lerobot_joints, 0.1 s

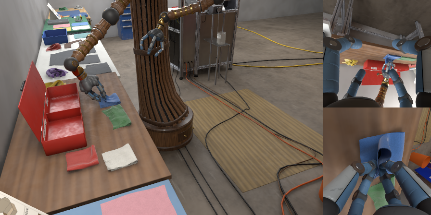R joints -75 -51 121 23 66 -88 -98, 106 -859 888, 28 39 -88, 94 9 34, 2, tips 0 -11 181, 13 3 181, 2 11 183, -12 -3 182. L joints -19 66 -125 119 15 -53 20, 86 -314 1039, -13 -60 -79, 81 40 -44, 99, tips 0 60 179, 59 0 179, 0 -59 179, -59 0 179. Torso joints 622. Base. Camera 1195 -1753 1599, -50 70 -51, 83 56 -3
{"right_j1.pos": -74.6, "right_j2.pos": -51.4, "right_j3.pos": 121.5, "right_j4.pos": 22.9, "right_j5.pos": 65.9, "right_j6.pos": -87.7, "right_j7.pos": -97.6, "right_grip.pos": 1, "right_thumb_x.pos": 0.0, "right_thumb_y.pos": -11.2, "right_thumb_z.pos": 181.3, "right_index_x.pos": 13.4, "right_index_y.pos": 2.6, "right_index_z.pos": 181.4, "right_middle_x.pos": 1.7, "right_middle_y.pos": 10.6, "right_middle_z.pos": 182.9, "right_ring_x.pos": -11.9, "right_ring_y.pos": -2.9, "right_ring_z.pos": 181.6, "left_j1.pos": -18.7, "left_j2.pos": 65.8, "left_j3.pos": -124.9, "left_j4.pos": 119.0, "left_j5.pos": 15.1, "left_j6.pos": -53.4, "left_j7.pos": 19.7, "left_grip.pos": 51, "left_thumb_x.pos": 0.0, "left_thumb_y.pos": 59.8, "left_thumb_z.pos": 179.0, "left_index_x.pos": 59.2, "left_index_y.pos": 0.1, "left_index_z.pos": 179.0, "left_middle_x.pos": -0.1, "left_middle_y.pos": -59.3, "left_middle_z.pos": 178.9, "left_ring_x.pos": -59.4, "left_ring_y.pos": 0.0, "left_ring_z.pos": 178.8, "t1.pos": 621.5, "forward.pos": 0.0, "left.pos": 0.0, "turn_left.pos": 0.0}

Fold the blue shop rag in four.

{"right_j1.pos": -70.4, "right_j2.pos": -49.2, "right_j3.pos": 119.9, "right_j4.pos": 31.1, "right_j5.pos": 63.8, "right_j6.pos": -88.0, "right_j7.pos": -93.4, "right_grip.pos": 0, "right_thumb_x.pos": 0.0, "right_thumb_y.pos": -9.8, "right_thumb_z.pos": 178.3, "right_index_x.pos": 9.4, "right_index_y.pos": -0.4, "right_index_z.pos": 177.9, "right_middle_x.pos": -0.3, "right_middle_y.pos": 9.1, "right_middle_z.pos": 178.9, "right_ring_x.pos": -8.9, "right_ring_y.pos": 0.1, "right_ring_z.pos": 177.6, "left_j1.pos": -18.7, "left_j2.pos": 65.8, "left_j3.pos": -124.9, "left_j4.pos": 119.0, "left_j5.pos": 15.1, "left_j6.pos": -53.4, "left_j7.pos": 19.7, "left_grip.pos": 51, "left_thumb_x.pos": 0.0, "left_thumb_y.pos": 59.5, "left_thumb_z.pos": 179.0, "left_index_x.pos": 58.9, "left_index_y.pos": 0.1, "left_index_z.pos": 179.0, "left_middle_x.pos": -0.1, "left_middle_y.pos": -58.9, "left_middle_z.pos": 178.9, "left_ring_x.pos": -58.9, "left_ring_y.pos": 0.0, "left_ring_z.pos": 178.8, "t1.pos": 621.6, "forward.pos": 0.0, "left.pos": 0.0, "turn_left.pos": 0.0}
